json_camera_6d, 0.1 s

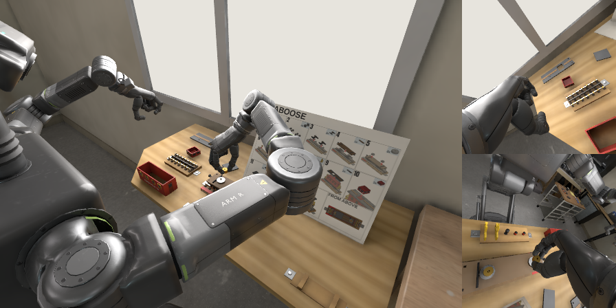R -18 46 760, 2 82 57, -98 13 -16, 10, tips 15 35 125, 24 59 125, 6 60 125, -10 42 56, -22 42 51. L -307 -137 907, 4 83 56, -65 45 -62, 23, tips 17 -20 106, 17 -74 107, 6 -44 74, -10 -40 66, -21 -39 59. Base. Camera 586, -3 -82 -56
{"right": {"position": [-0.018, 0.046, 0.760], "rotation": [0.206, 0.558, -0.804, -0.978, 0.130, -0.160], "gripper": 0.010, "thumb": [0.015, 0.035, 0.125], "index": [0.024, 0.059, 0.125], "middle": [0.006, 0.060, 0.125], "ring": [-0.010, 0.042, 0.056], "little": [-0.022, 0.042, 0.051]}, "left": {"position": [-0.307, -0.137, 0.907], "rotation": [0.763, 0.341, -0.549, -0.645, 0.451, -0.617], "gripper": 0.023, "thumb": [0.017, -0.020, 0.106], "index": [0.017, -0.074, 0.107], "middle": [0.006, -0.044, 0.074], "ring": [-0.010, -0.040, 0.066], "little": [-0.021, -0.039, 0.059]}, "base": [0.000, 0.000, 0.000]}

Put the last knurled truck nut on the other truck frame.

{"right": {"position": [-0.034, 0.052, 0.782], "rotation": [0.332, 0.539, -0.774, -0.943, 0.203, -0.263], "gripper": 0.000, "thumb": [0.016, 0.046, 0.121], "index": [0.023, 0.053, 0.124], "middle": [0.006, 0.054, 0.123], "ring": [-0.010, 0.042, 0.057], "little": [-0.021, 0.041, 0.051]}, "left": {"position": [-0.307, -0.137, 0.907], "rotation": [0.763, 0.340, -0.550, -0.645, 0.450, -0.617], "gripper": 0.024, "thumb": [0.016, -0.020, 0.107], "index": [0.017, -0.074, 0.107], "middle": [0.006, -0.044, 0.074], "ring": [-0.010, -0.040, 0.066], "little": [-0.021, -0.039, 0.059]}, "base": [0.000, 0.000, 0.000]}
